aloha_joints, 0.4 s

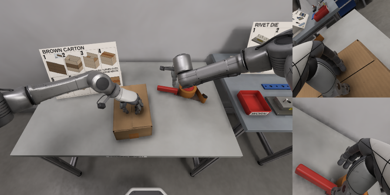R joints 80 42 -111 91 38 -52 111, 738 -164 901, 0 0 -100, 98 -22 0, 52, tips 13 17 133, 25 85 135, 7 85 135, -11 86 132. L joints 49 48 -65 95 -91 49 139, 519 73 901, 0 0 -100, -10 99 0, 29, tips 15 -29 135, 25 -74 135, 6 -74 135, -11 -74 131. Torso joints 815. Base. Head 0 52. Camera 130 0 1507, 62 0 -79, 0 -100 0
[0.853, 0.837, -1.133, 1.650, -1.585, 0.849, 2.429, 0.28, 0.015, -0.029, 0.135, 0.025, -0.074, 0.135, 0.006, -0.074, 0.135, -0.011, -0.074, 0.131, 1.396, 0.731, -1.946, 1.588, 0.672, -0.907, 1.937, 0.50, 0.013, 0.017, 0.133, 0.025, 0.085, 0.135, 0.007, 0.085, 0.135, -0.011, 0.086, 0.132, 0.815, 0.000, 0.000, 0.000, -0.001, 0.902]

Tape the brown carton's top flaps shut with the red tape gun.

[0.843, 0.835, -1.134, 1.643, -1.585, 0.842, 2.417, 0.29, 0.015, -0.028, 0.135, 0.025, -0.077, 0.136, 0.006, -0.074, 0.135, -0.011, -0.074, 0.131, 1.381, 0.719, -1.944, 1.566, 0.663, -0.898, 1.936, 0.47, 0.013, 0.020, 0.134, 0.025, 0.082, 0.135, 0.007, 0.082, 0.135, -0.012, 0.083, 0.132, 0.815, 0.000, 0.000, 0.000, -0.001, 0.902]
